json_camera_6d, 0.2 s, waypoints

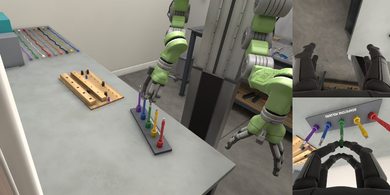R 5 -1 907, -42 80 44, 21 55 -81, 7, tips 19 -11 147, 18 13 147, -18 5 146, -18 -6 146. L 338 183 677, -8 84 54, -76 -40 51, 126, tips 18 74 147, 18 -74 147, -18 -74 147, -18 74 147. Base. Camera 670, 8 -84 -54
{"right": {"position": [0.005, -0.001, 0.907], "rotation": [0.886, 0.247, 0.392, 0.205, 0.550, -0.810], "gripper": 0.007, "thumb": [0.019, -0.011, 0.147], "index": [0.018, 0.013, 0.147], "middle": [-0.018, 0.005, 0.146], "ring": [-0.018, -0.006, 0.146]}, "left": {"position": [0.338, 0.183, 0.677], "rotation": [-0.649, 0.370, -0.665, -0.757, -0.404, 0.513], "gripper": 0.126, "thumb": [0.018, 0.074, 0.147], "index": [0.018, -0.074, 0.147], "middle": [-0.018, -0.074, 0.147], "ring": [-0.018, 0.074, 0.147]}, "base": [0.000, 0.000, 0.000]}

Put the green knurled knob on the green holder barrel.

{"right": {"position": [0.005, 0.007, 0.913], "rotation": [0.886, 0.247, 0.392, 0.205, 0.549, -0.810], "gripper": 0.000, "thumb": [0.019, 0.000, 0.142], "index": [0.018, -0.004, 0.140], "middle": [-0.018, -0.009, 0.139], "ring": [-0.018, 0.006, 0.139]}, "left": {"position": [0.338, 0.183, 0.677], "rotation": [-0.649, 0.370, -0.665, -0.757, -0.404, 0.514], "gripper": 0.126, "thumb": [0.018, 0.074, 0.147], "index": [0.018, -0.074, 0.147], "middle": [-0.018, -0.074, 0.147], "ring": [-0.018, 0.074, 0.147]}, "base": [0.000, 0.000, 0.000]}
